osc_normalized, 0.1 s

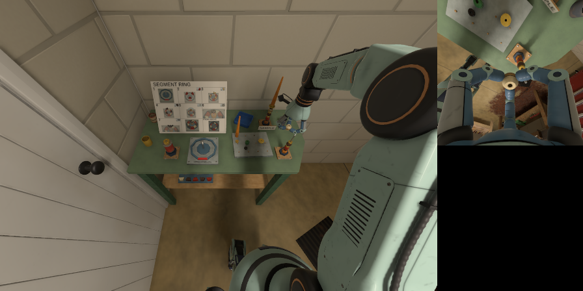R 543 -11 208, 1 1 -100, 30 -96 0, 22, tips 0 -19 132, 17 9 132, -17 9 132. Base. Camera 42 223 713, 57 10 -82, 18 -98 0

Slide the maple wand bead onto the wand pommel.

[0.004, -0.084, 0.006, 0.000, 0.000, 0.000, 0.90, 0.000, 0.000, 0.000, 0.000, 0.000, 0.000, 0.000, 0.000, 0.000, 0.000, 0.000, 0.000]
